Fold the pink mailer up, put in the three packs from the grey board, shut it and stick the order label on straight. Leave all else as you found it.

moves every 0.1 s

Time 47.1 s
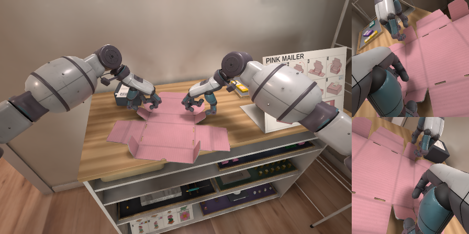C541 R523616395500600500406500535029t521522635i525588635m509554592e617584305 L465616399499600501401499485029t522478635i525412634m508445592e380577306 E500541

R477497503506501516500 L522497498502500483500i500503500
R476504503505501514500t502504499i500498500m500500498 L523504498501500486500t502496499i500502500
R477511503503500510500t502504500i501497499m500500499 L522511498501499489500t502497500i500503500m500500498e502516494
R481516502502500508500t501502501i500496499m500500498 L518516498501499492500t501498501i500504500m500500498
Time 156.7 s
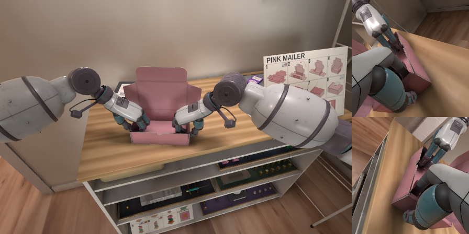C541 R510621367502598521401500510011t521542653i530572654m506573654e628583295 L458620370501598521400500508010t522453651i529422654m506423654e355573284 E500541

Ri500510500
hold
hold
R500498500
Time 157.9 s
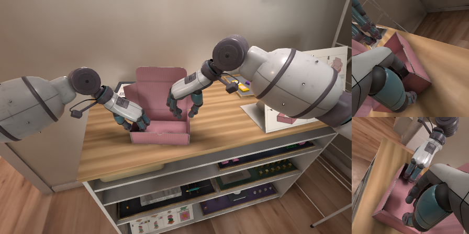C541 R505596370503599514400502509021t521538653i530579654m506579654e620572306 L458620370501598521400500508010t522452651i529421654m506423654e355573284 E500541

R451490524495501490500t500504500i500495500m500496500e441481543
R449494524496501490500t500504500i500495500m500496500e438480539
R448497522497501489500t500504500i500495500m500496500e435480535
R447499520497501489500t500504500i500495500m500496500e432479531
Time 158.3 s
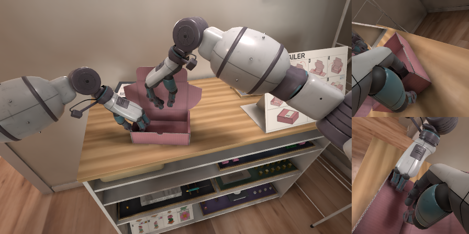C541 R486592378517598507402516509010t522543653i530573655m506574654e596564322 L458620370501598521400500508009t522452651i529422654m506423654e355573284 E500541

R446504517498501488500t500504500i500495500m500496500e430480526
R447507516498501488500t500505500i500495500m500496500e430481521
R452512513499501489500t500505500i500495500m500495500
R460517510499500491500t500505500i500496500m500495500
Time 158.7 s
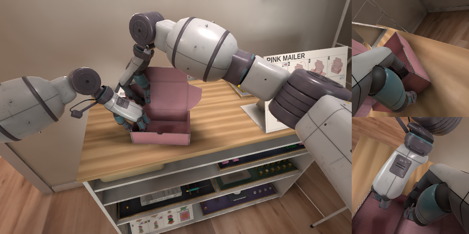C541 R467594384533594502406533509000t522548653i530567655m506569654e569556331 L458620370502598521400500508009t522451651i529421654m506422654e355573284 E500541

R475523506500500494500m500495500 Lt504481492i500520493m500511495
R489525503500500498500t500505499i500495499m500499500
R499519501t501513495i499491496m500497498
Rt500506498i500495498m500499499
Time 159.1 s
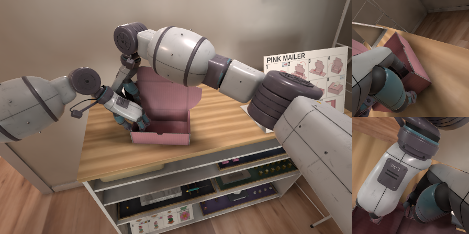C541 R460603386538593501408538509000t521551653i530565655m506565654e559558331 L458620370502598521400500508009t522452650i530422654m506423654e355573284 E500541

Rt500503499i500497499m499500500
R500501500t501503499m500500501
Ri500497499
R500503500t501503499
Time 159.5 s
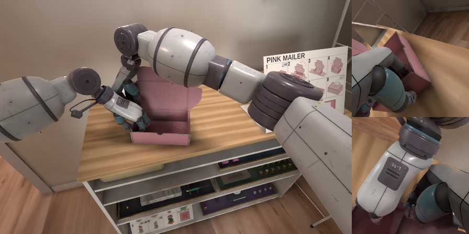C541 R460603386538593502408538509000t521551653i530565655m506565654e559559331 L458621370502598521400500508008t522451650i530422654m506423654e355573284 E500541

R499507499500499500500
R499511498t500503499
R499513497500498501500
R500511498
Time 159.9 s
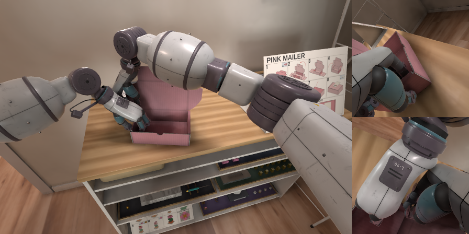C541 R459605385538593503408538508000t521551653i530564655m506565654e559560331 L458621370502598521400500508007t522451650i530423654m506423654e355573284 E500541

R502514499
R503516500 Lt505481493i499520493m500511495
R505519500e504506499
R505523500t501504498i500502500
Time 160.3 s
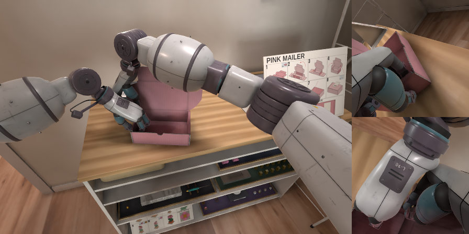C541 R458606385536593503407536508000t520548654i530560653m506563654e559561331 L458621370502598521400500508006t522450650i530423654m506424654e355573284 E500541

R506525500i501504501
R507529500
R507528501t502510497i501502502
R507530501t503511497i500502502m500502501 Lt503491497i500510497m500506498
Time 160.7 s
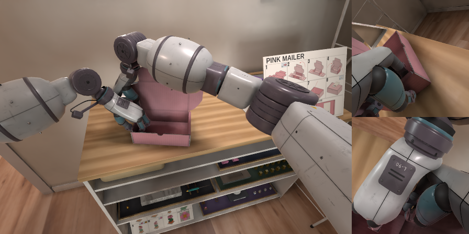C541 R458608386536593503407536508000t519545653i530557651m506561652e559562332 L458621370502598521400500508006t521450650i530423654m506424654e355573285 E500541

Rt503513497 Lt500499500i501500500m500501500
Lt500501500i500499500m500499500
Rt503514497i501506503
Rt504514497i500505503 Lt501501499i499500499m500500499
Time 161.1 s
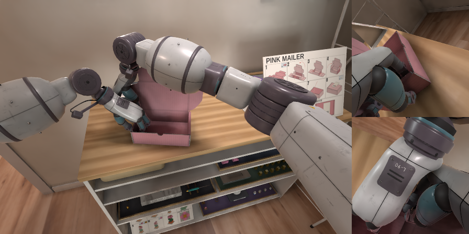C541 R457608386537593503407537508000t518543654i530554651m506560652e558562332 L458621371502598521400500508010t521452650i530421655m505421655e355573285 E500541

Lm500500499
Lt501506500i500496499m500496499
Lt500511502i500495500m500494500
Rt504516497i500505502 Lt500512503i501495500m501494500
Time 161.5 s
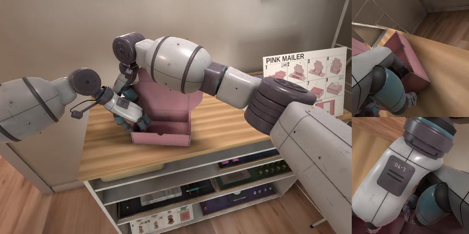C541 R457608386537593503407537508000t518542654i529553651m506563653e558562332 L458621370502598521400500508016t522455650i529418654m505419654e355573285 E500541

Rt504517496 Lt500509502i501497500m501498500
Rt505518496i500504502 Lm500501500
Rt505519495m500499499 Lt500503501
Rt505520495i500503501 Lm500502500
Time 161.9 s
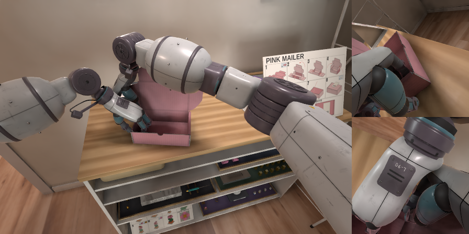C541 R457608386537593503407537508000t517543655i529553651m506563653e558562332 L458620370502598521400500508030t521465652i530413654m506415654e355573285 E500541

Li499502500m500502500
Rt505522494i500502500
Lm500502500
Rt506523493i500499500m500499500
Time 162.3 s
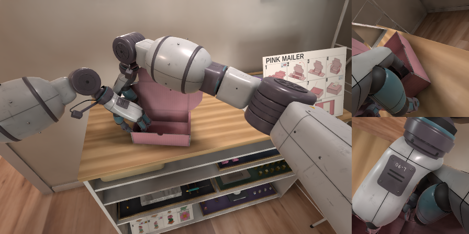C541 R457608386537593503407537508000t517544654i529555651m506563653e558562332 L458620370502598521400500508031t521467653i529415654m506416655e355573285 E500541

L500503505i500501500
Rt506524492i500498499m500498499 L500504506
Rt506525492i500497499 L500505506i501501501
L501504505
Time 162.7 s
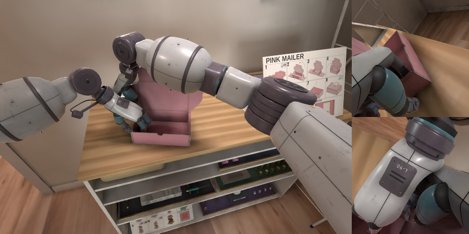C541 R457608386537593503407537508000t517544654i529554651m506561652e558562332 L458621371502598521400500508030t521467653i530415655m506417655e356573285 E500541

Rt506527491 Li500501500
Rt506528491i500496498m500499500
hold
R509528502 Lt500498500i500504500
R508522502 L500503503t500495500i500506500
R506516501499500499500 L501504502i500501500
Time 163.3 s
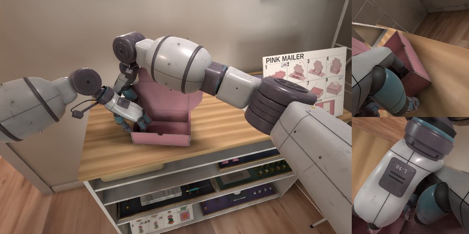C541 R457608386537593503407537508000t517545654i529554651m506561652e558562332 L458621371502598521400500508028t521466653i530417655m506417655e356574285 E500541

R505511501 L501504501t500496500
R504505500 L501503500500499500500t500496500
R506500500500500500500t506526490i499492496m500497498 L501502499t500496500
R508494500t506526490 L501502499t500496500
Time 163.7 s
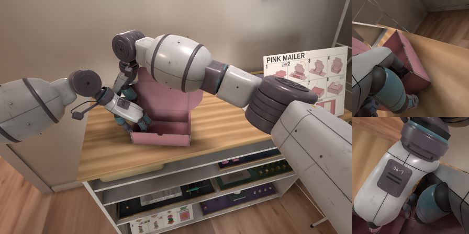C541 R458607385538592502408538508000t517549653i529558653m506564654e558561331 L459621370502598522400500507022t522460653i530417655m506417655e355573283 E500541

R509489500t507526490i499489495m500494497 Lt500496500
R507487500t507526490i500488495 L500501499t500496500
R504492499t507519494i501494497m500497499 Lt500499500
Rt507517494i502495497m501498499 Lt501493498i500507499m500503499
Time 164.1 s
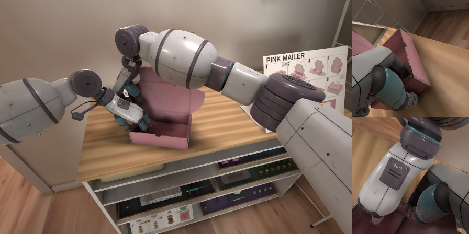C541 R461603385538593503408537509000t516550653i528559653m506563653e561560331 L459621369502598521400500507019t522457654i530417655m506417655e355573283 E500541

R499501500t507515495i501496498 Lt502482493i500514496m500507497
Rt506518494i500494498e501497500 Lt503472488i500520493m500511496
Rt507525490i499488495m500494497
Rt506524491i499489495 Li499516494m501509497
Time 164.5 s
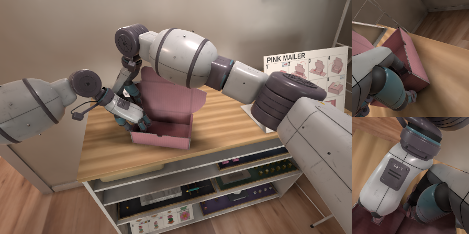C541 R461603384538593502408537509000t517552653i529560653m506564653e561559331 L459622369502598521400500507006t522449651i530423653m506421653e355573283 E500541

Rt506518494i500493497m500496499 Lt502479491i499515495
Rt505512496i501497499m500499500
Rt504506498i501501500m500501500 L500501500i500515495m500508497
Rt503501499i501504501m500502500 L500500498
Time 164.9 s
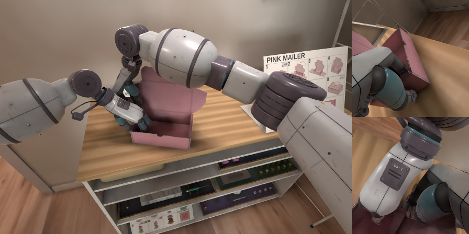C541 R461603384538593502408537509000t517552653i530560654m506564654e561559331 L459622369502598521400500507006t522449651i530424653m506422653e355574283 E500541

R500501500 L500500497
Rt503502499m500500501
Rm500499500 L500500499
hold
R500501500
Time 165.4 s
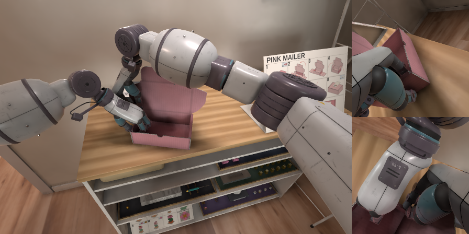C541 R461603384538593502408537508000t519551652i531564654m506566654e561559331 L459621369502598521400500507005t522449651i530424653m506422653e355573283 E500541

Ri500499500
R503500500500503500500m500499500
R507499500500507500500t502502500
R508501500500507500500
R505506500
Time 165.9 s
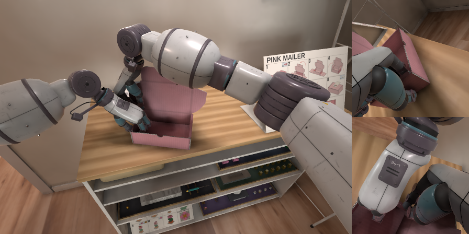C541 R463603384538593500408537515000t519551653i531564655m506565654e563559331 L459621369502598521400500507005t522449651i530424653m506422653e355573283 E500541

R502510500t502503499
R500511500
R500512500
R501512500 Li499516494m500509496
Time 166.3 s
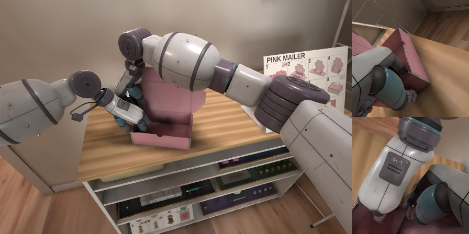C541 R463606384538593500409537515000t519550653i531561654m506564654e564561330 L459622368502598521400500507005t522449651i530424653m506422653e355574283 E500541

R503515500
R504518500t502504499i500503501
R504521500t502504499
R504525501i501505502
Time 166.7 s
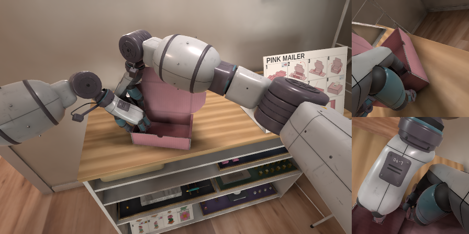C541 R463607385537593500408537515000t518548653i530558652m506561652e564562331 L459622369502598521400500507004t522448651i529425653m506423653e355574283 E500541

R504527501i501507502
R504529501t502505498 Lt502482493i500513496m501507497
R504528501t502506498 Lt501492498i500506499m500503499
Ri502511504 Lt500501500i500500499m499500500
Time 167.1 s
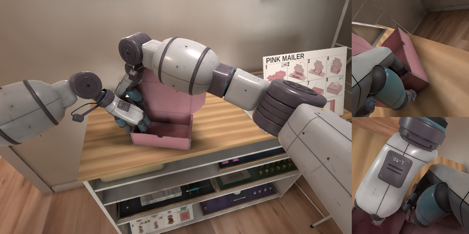C541 R462609385537593501408536516000t517545653i530553649m506556649e563563331 L459622369501598521400500507005t522449651i529425654m506423653e355574284 E500541

R506526501t502507498i502513505 Li500499500m500499500
Lt500500499
Rt501507498i503513506m499509506 Lt500500499i500499500m500499500
Rt501506498m499510506 L500503503499500500500t500501500i500498500m500498500
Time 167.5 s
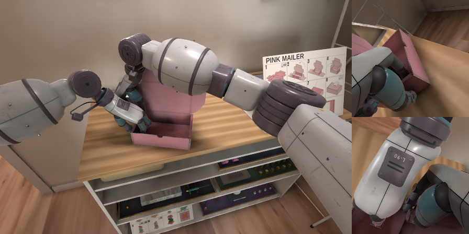C541 R462609385537593501408537516000t517544653i530553649m506556648e563563331 L459621369502598522400500507008t522451651i529423654m506421654e355574284 E500541

Ri503514506 Lt500502500i500497500m500497500
Li500498500
Li500500499m500500499
Lt500508501i500499500m500501500
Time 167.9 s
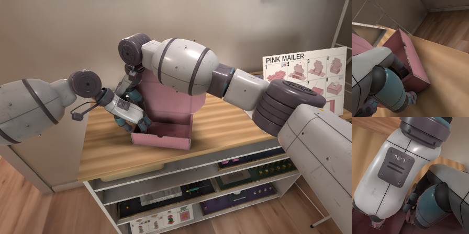C541 R462609385537593501408537516000t517544653i530553649m506556648e563563331 L459621369502598521400500507013t521453651i529421653m506419653e355574284 E500541

Rt501506499i503515506 Lt500510502i500499501m500501501
Rm499511506 Lt500509502
Lt500506501
Rt500505498i504515506m498511506
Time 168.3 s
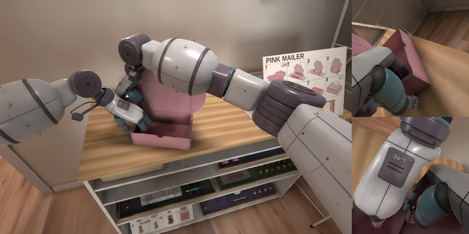C541 R462609385537593501408537516000t517544653i530553649m506556648e563563331 L459621369502598521400500507023t521463653i529420654m506420654e355574284 E500541

R506524501498500500500i504516506
hold
Rm498512507
L499503504
L499503505
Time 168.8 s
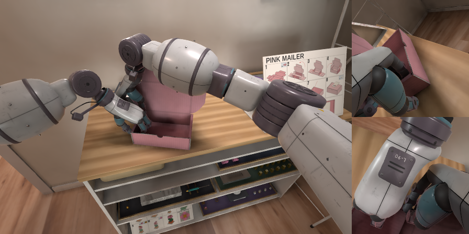C541 R462609385537593501408536515000t517544652i530553648m506556647e563563331 L459621369501598521400500507024t521464653i529420654m506420654e355574284 E500541

L500503505
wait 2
Rt500505499
Lt500501500i501499500m500499500
R504519501 Lt500503500i501497500m500497500
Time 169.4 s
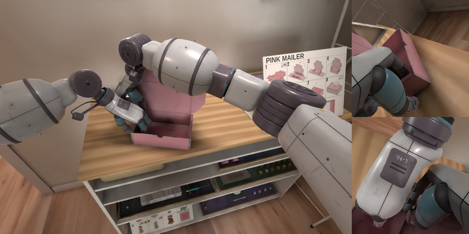C541 R462609385537593501408536515000t517544652i530553648m506556647e563563331 L459621370501598521400500507025t521465653i529420654m506419654e355574284 E500541

R501514501m498513508e500501500
R498508501 L500492503
R496502501i504514506 L499478503
R503489499499500502500t500501500i503515506m498512506 L499467502
